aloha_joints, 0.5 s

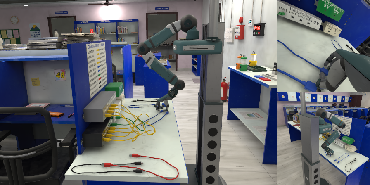R joints 10 111 120 -89 25, 238 -3 2, 10 24 -97, 87 -49 -3, 15, tips 16 26 106, 17 69 108, 6 44 75. Torso joints 929. Base. Camera 259 1573 546, 9 -97 -24, -100 -8 -3
[0.169, 1.940, 2.090, -1.554, 0.433, 0.15, 0.016, 0.026, 0.106, 0.017, 0.069, 0.108, 0.006, 0.044, 0.075, 0.929, 0.000, 0.000, 0.000]

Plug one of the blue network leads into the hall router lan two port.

[0.203, 1.945, 2.181, -1.668, 0.422, 0.19, 0.017, 0.023, 0.107, 0.017, 0.070, 0.108, 0.006, 0.044, 0.075, 0.929, 0.000, 0.000, 0.000]
